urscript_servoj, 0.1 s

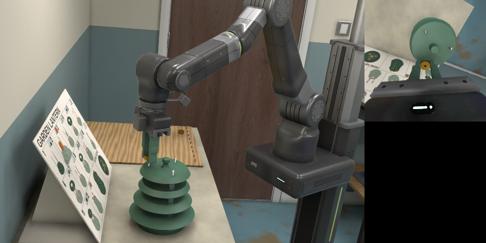R joints -10 47 60 0 72 -168, 675 39 1008, 0 0 -100, 4 100 0, 24. Torso joints 483. Base. Camera 1223 917 1478, -56 -76 -34, -82 56 9
servoj([-0.1693, 0.8277, 1.0541, -0.0001, 1.2564, -2.9327])
rq_move(200)
set_torso([0.483])
set_base([0.000, 0.000, 0.0000])

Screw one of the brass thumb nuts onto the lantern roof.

servoj([-0.1696, 0.8281, 1.0558, -0.0002, 1.2543, -2.9321])
rq_move(220)
